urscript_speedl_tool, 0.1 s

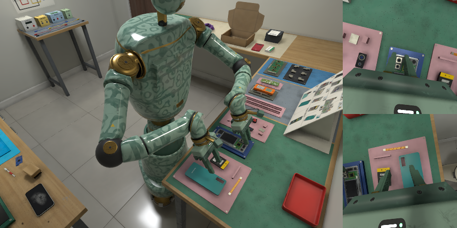R 139 674 437, 41 87 -29, -58 0 -81, 50. L 319 716 593, 36 89 -28, -61 0 -79, 21. Base. Camera 752, -3 67 74, 100 4 0

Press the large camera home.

speedl(in_tool([0.000, 0.000, 0.000, 0.00, 0.00, 0.00]), a=5) # right
rq_move(138) # right
speedl(in_tool([0.000, 0.000, 0.000, 0.00, 0.00, 0.00]), a=5) # left
rq_move(206) # left
set_base([0.000, 0.000, 0.00])
